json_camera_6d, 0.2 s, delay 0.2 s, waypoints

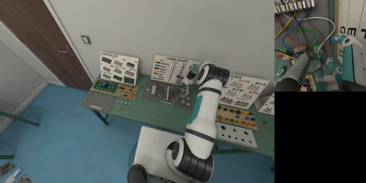R 477 -48 1030, 0 55 84, 97 -20 13, 3, tips 0 -4 145, 59 -19 147, 7 9 148, -8 11 148, -110 -35 131. Base. Camera 1760, 0 -55 -83
{"arm": {"position": [0.477, -0.048, 1.030], "rotation": [-0.234, -0.814, 0.531, 0.972, -0.196, 0.128], "gripper": 0.003, "thumb": [0.000, -0.004, 0.145], "index": [0.059, -0.019, 0.147], "middle": [0.007, 0.009, 0.148], "ring": [-0.008, 0.011, 0.148], "little": [-0.110, -0.035, 0.131]}, "base": [0.000, 0.000, 0.000]}

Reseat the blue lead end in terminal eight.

{"arm": {"position": [0.477, -0.046, 1.032], "rotation": [-0.242, -0.808, 0.537, 0.970, -0.201, 0.134], "gripper": 0.000, "thumb": [0.000, 0.005, 0.139], "index": [0.058, -0.019, 0.147], "middle": [0.000, 0.003, 0.143], "ring": [-0.002, 0.003, 0.143], "little": [-0.111, -0.036, 0.129]}, "base": [0.000, 0.000, 0.000]}
